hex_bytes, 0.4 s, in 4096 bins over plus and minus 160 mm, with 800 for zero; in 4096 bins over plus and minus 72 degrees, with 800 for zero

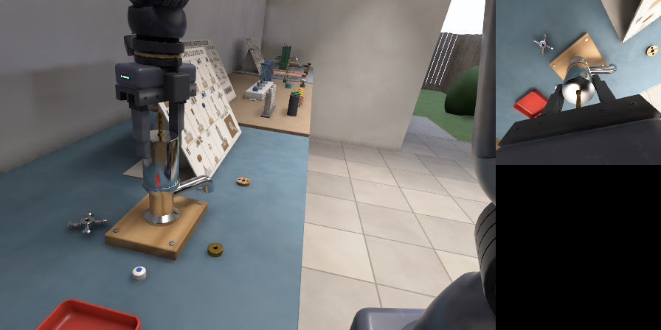R -119 179 437, 0 100 0, 52 0 85, 55. Camera 1194, 4 42 91, 99 -11 0

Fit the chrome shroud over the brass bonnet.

7FB8037FE8048047FB611
